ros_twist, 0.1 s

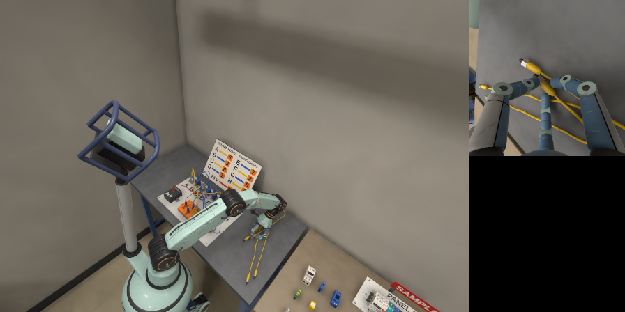R 444 -185 11, -56 12 -82, 80 -16 -57, 23, tips 0 -22 146, 17 6 144, -18 7 146. Base. Camera -209 -497 1191, 60 48 -64, 67 -74 7

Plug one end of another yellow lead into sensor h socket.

twist: {linear: {x: 0.000, y: 0.000, z: 0.000}, angular: {x: 0.00, y: 0.00, z: 0.00}}
gripper: {position: 0.022}
thumb: {thumb_x: 0.000, thumb_y: -0.026, thumb_z: 0.000}
index: {index_x: -0.090, index_y: -0.074, index_z: -0.039}
middle: {middle_x: 0.049, middle_y: -0.038, middle_z: -0.001}
cmd_vel: {linear: {x: 0.000, y: 0.000}, angular: {z: 0.00}}
